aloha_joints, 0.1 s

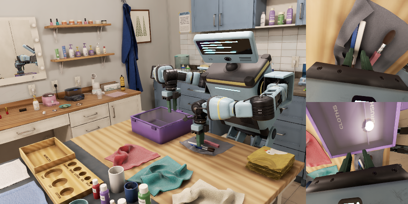R joints 137 42 -92 110 -75 95 -21, 463 -179 179, -1 -1 -100, -100 0 1, 33. L joints 119 18 -97 102 87 -83 3, 460 28 25, 1 0 -100, -99 -16 -1, 23. Torso joints 367. Base. Camera 1397 817 619, -60 -75 -27, -77 64 -7
[2.078, 0.321, -1.688, 1.786, 1.519, -1.451, 0.054, 0.21, 2.393, 0.734, -1.608, 1.928, -1.301, 1.653, -0.373, 0.30, 0.367, 0.000, 0.000, 0.000]

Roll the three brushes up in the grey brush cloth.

[2.077, 0.321, -1.687, 1.798, 1.517, -1.452, 0.068, 0.21, 2.393, 0.734, -1.608, 1.928, -1.301, 1.653, -0.373, 0.30, 0.367, 0.000, 0.000, 0.000]
